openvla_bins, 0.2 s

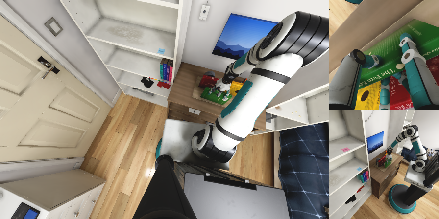R 426 -137 879, 7 38 92, 36 -87 33, 25, tips 0 -19 145, 59 -21 157, 10 19 146, -11 18 146, -57 -21 153. Base. Camera 905, 0 -36 -93

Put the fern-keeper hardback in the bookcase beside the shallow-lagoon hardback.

128 128 128 128 128 128 16 128 128 128 128 128 128 128 128 128 128 128 128 128 128 128 128 128 128
